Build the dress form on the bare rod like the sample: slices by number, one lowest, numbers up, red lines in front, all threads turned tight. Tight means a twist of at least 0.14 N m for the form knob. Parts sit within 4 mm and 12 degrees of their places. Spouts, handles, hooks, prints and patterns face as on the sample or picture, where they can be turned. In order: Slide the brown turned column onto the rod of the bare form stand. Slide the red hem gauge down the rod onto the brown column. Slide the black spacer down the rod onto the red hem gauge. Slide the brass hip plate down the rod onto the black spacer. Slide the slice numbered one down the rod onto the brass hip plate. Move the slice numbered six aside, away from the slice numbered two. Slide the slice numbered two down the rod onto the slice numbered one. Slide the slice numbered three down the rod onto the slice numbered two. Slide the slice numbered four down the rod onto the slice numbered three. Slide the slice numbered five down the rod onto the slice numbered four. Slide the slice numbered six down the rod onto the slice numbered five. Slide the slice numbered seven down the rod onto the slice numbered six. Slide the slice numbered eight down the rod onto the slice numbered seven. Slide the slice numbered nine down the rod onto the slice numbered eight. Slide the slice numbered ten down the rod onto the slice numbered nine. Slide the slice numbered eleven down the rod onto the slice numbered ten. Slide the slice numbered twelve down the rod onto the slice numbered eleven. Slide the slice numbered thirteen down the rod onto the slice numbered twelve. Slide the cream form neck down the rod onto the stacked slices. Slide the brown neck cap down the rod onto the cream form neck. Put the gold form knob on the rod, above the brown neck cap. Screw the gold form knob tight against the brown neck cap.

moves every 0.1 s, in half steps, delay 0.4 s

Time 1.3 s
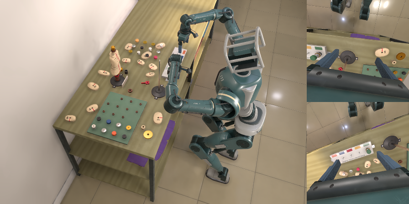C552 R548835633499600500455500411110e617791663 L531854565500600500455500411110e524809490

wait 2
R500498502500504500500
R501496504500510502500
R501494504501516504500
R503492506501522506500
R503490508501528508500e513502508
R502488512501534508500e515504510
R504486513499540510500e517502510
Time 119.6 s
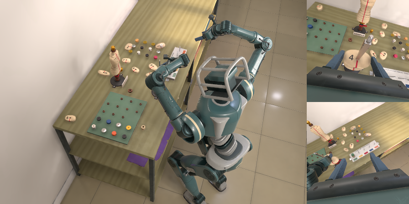C552 R569800620443568546563500577071e667799600 L506849588431569523533501594079e499793517

L500510500
hold
hold
L502500500500502500513
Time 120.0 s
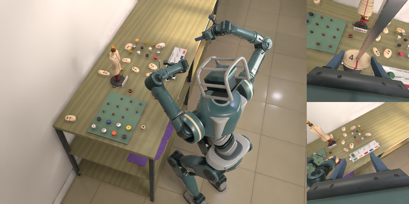C552 R569800620443568546563500577071e667799600 L506860588431569523533501594079e499797520

hold
L500500500500500500500
hold
hold
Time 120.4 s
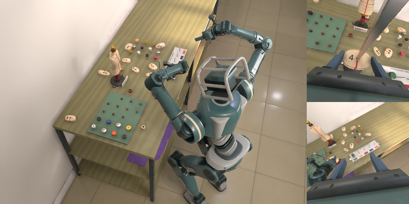C552 R569800620443568546563500577071e667799600 L506861588431569523533501594079e499798520

hold
R502502529500516500489 L519484492
R507504559500530500500 L540466485
R509506574500538500500 L557450479
R509506576500538500500 L560442473500504500500
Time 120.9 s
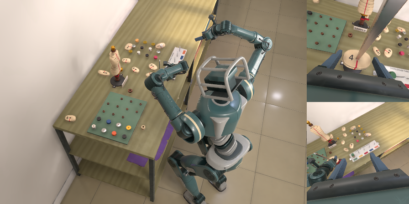C552 R569800620443568546563500577071e667799600 L506861588431568524533501594092e498798520

R509506574500538500500 L533432462500512500500
R511504572502538500500 L498428449500520500500
R511506572502538500500 L467428443500524500500e447460411
R511508570500538500500e469482502 L451434443500524500500e438470397
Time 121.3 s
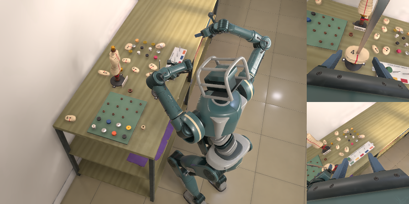C552 R570801630452568556576501565060e664798600 L514855586431568524534501594092e502794520

R512508568500538500500e466480502 L443438444500524500500
R512506566502538500500 L439442442500524500500
R510508564502536500500 L439444442500524500500
R511506558500534500500 L439444444500522500500
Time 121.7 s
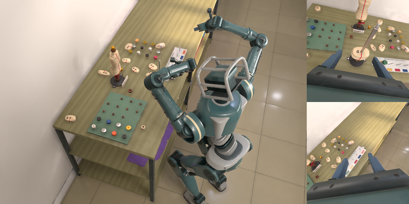C552 R572802645469568567591501541060e658795602 L515840576435568533546501589092e497786508

R508504535500522500500 L436444446500522500500
L435446443498522500500
L437448444498524502500e473540396
R500498500 L435448443500524502500e482542401
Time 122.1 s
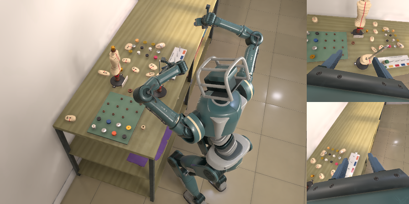C552 R574804660489568573599501515060e650792603 L503827564442568544561501579092e483785484

L435448443500522500500
L436450446500522500500
L444454451500520500500
L455460458500518500500
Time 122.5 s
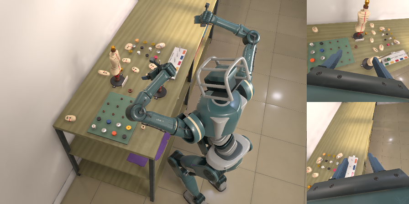C552 R575804664496568573600501505060e646791603 L489816552450569553573501568092e476793461

L475476475
L491492491
L500498500500500502500
L500500500
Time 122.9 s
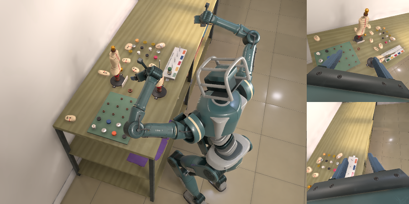C552 R575804664496568573600501505060e646791603 L476805540460569560584500555092e474803445

hold
hold
B500500506
B500501516
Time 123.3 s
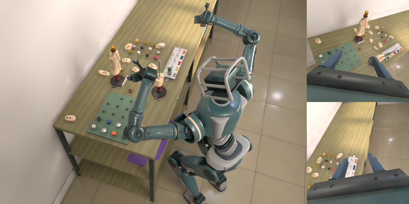C552 R575804665495568573600501505060e646791603 L473802537463569562586501551092e474805442

B500502528
B500503539
B499503550
B499504559
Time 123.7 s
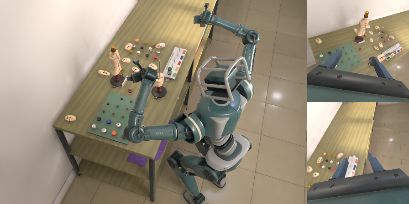C552 R573804664495568573600501507060e646791603 L473802535462569562585501552092e474805441

B499505566
B499505572
B499505576
B499505578
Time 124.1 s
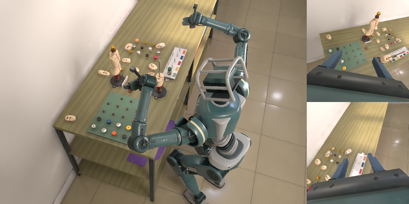C552 R551804659486568572598501519060e633791608 L467802519455569556578501562092e480805428

B499505579
B499505579
B499505576
B499505571
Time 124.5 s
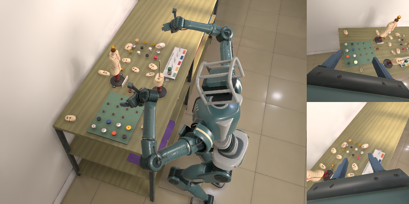C552 R515804645470568567592501540060e607791612 L464802489443569545563501578092e495805404

B499505564
B499504557
B499503548
R500502500500500500500 B499502538
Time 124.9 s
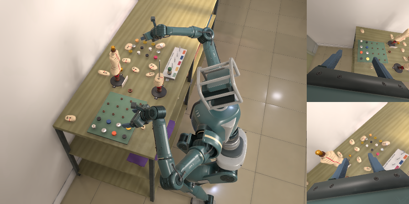C552 R482804621456568559580501560060e578791610 L467802458435569531544501590092e517805381

B500502526
B500501515
R500500502 B500501507
B500501509
